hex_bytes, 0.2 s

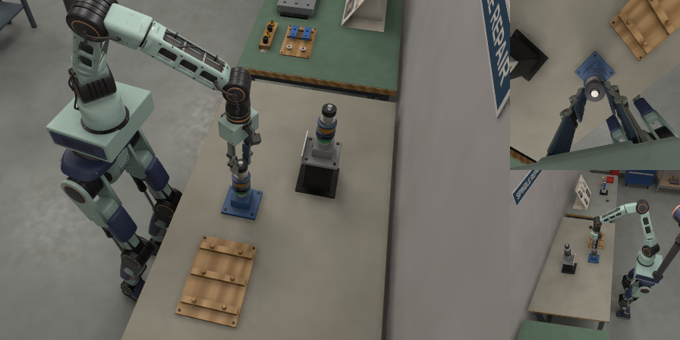R -42 1000 858, 0 100 0, -67 0 -74, 39. Base. Camera 2061, 0 77 64, 100 0 0

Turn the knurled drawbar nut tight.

7FD8038017FF7F9D4AFD6800800800
